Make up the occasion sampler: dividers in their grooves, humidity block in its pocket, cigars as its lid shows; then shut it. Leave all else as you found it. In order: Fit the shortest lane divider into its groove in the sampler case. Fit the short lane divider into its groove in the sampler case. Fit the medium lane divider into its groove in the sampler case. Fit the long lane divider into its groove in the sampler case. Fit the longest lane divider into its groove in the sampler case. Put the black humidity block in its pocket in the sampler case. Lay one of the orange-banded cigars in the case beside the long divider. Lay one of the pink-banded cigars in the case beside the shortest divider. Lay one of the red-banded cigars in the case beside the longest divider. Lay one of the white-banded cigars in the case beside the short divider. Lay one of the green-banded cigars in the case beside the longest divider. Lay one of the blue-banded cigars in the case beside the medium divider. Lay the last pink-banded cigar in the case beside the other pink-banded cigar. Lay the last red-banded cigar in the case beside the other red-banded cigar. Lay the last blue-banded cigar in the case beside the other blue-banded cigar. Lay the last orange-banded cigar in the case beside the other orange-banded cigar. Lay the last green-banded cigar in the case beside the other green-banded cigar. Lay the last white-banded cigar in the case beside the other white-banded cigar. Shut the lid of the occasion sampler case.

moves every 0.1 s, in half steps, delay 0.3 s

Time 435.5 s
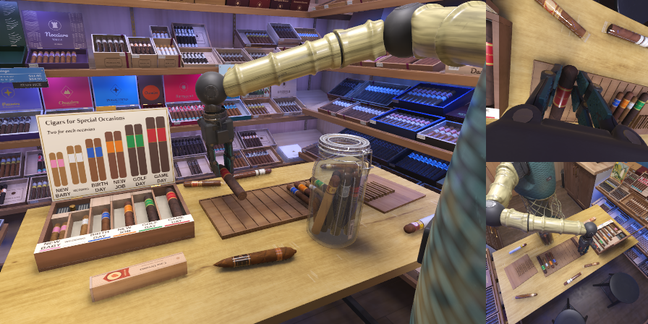C521 R481587454508599512591488540029e592495438

R393494473503500512500
R400498475502500510500
R425508482501500508500
R452516490502500506500
R480512498
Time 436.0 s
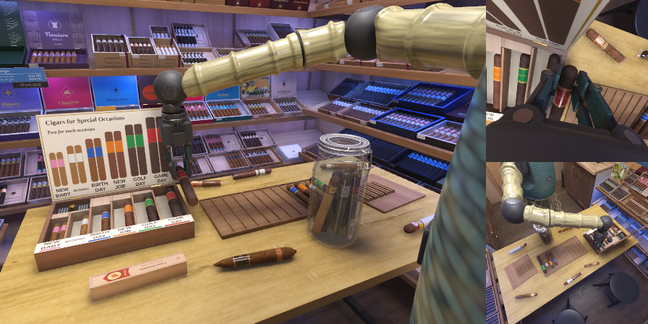C521 R449585446498599513592497539029e564497434

R496504500
hold
hold
R498514496498498501500
R498526494
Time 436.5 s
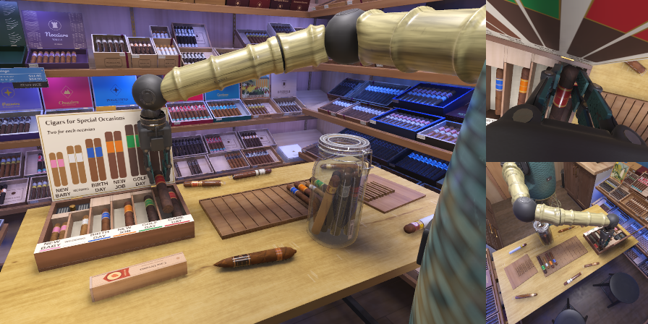C521 R440588444495599514592499539029e559499433

R500532494501498502500
R500530496e501524502
R502526495e503518501
R502522495500500500510e496512500
R500510496500500500504
